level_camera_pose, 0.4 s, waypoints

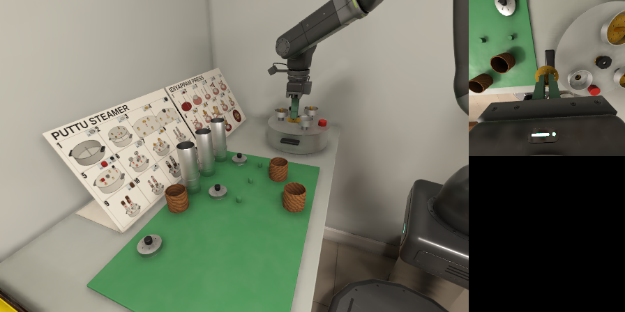R 198 292 772, 0 100 0, 40 0 92, 7. Base. Camera 468, -2 50 86, 100 4 0
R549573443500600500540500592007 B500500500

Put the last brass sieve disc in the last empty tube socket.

R565571460500600500540500592000
